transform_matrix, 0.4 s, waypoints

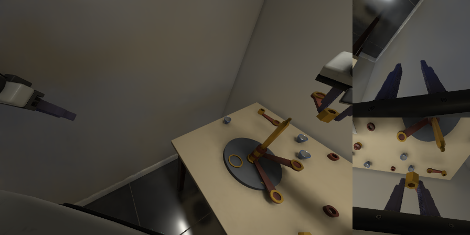R 503 -339 321, 37 -41 -84, 74 67 0, 30. L 350 468 259, 43 0 -90, 0 100 0, 47. Base. Head 14 46. Camera 148 20 561, 67 17 -72, 25 -97 0
right matrix: -0.559 0.742 0.369 0.503 0.622 0.670 -0.405 -0.339 -0.548 0.003 -0.837 0.321; gripper: 0.030
left matrix: -0.902 -0.004 0.432 0.350 -0.003 1.000 0.003 0.468 -0.432 0.002 -0.902 0.259; gripper: 0.047
base: 0.000 0.000 0.000
head: 0.249 0.800

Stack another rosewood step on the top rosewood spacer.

right matrix: -0.569 0.735 0.369 0.504 0.617 0.678 -0.399 -0.338 -0.543 0.000 -0.839 0.321; gripper: 0.000
left matrix: -0.901 -0.004 0.435 0.349 -0.004 1.000 0.002 0.468 -0.435 0.001 -0.901 0.259
base: 0.000 0.000 -0.017
